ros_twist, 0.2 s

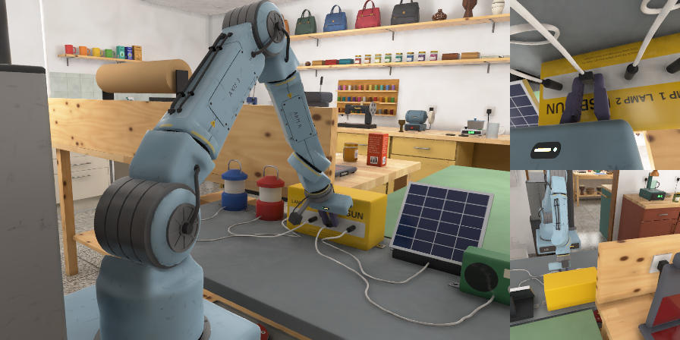R 625 31 65, 51 -1 -86, 1 100 -1, 17. Base. Camera -252 -448 379, 76 63 -18, 64 -77 2

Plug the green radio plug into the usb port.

twist: {linear: {x: 0.019, y: -0.001, z: 0.000}, angular: {x: 0.00, y: 0.00, z: 0.00}}
gripper: {position: 0.000}
cmd_vel: {linear: {x: 0.000, y: 0.000}, angular: {z: 0.00}}
